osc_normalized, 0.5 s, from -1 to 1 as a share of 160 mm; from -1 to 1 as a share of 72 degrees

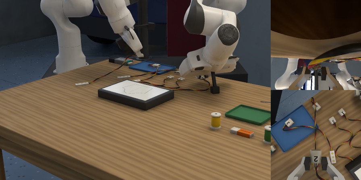R 518 -23 99, -10 40 -91, 97 23 -1, 23. L 628 218 32, -70 -18 -69, 26 -97 -1, 20. Camera 2221 7 520, -95 -2 -32, -1 100 -3

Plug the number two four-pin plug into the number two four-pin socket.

[0.241, 0.645, -0.112, 0.001, 0.000, -0.373, 1.00, -0.009, 0.015, 0.019, 0.004, 0.000, 0.404, 1.00]
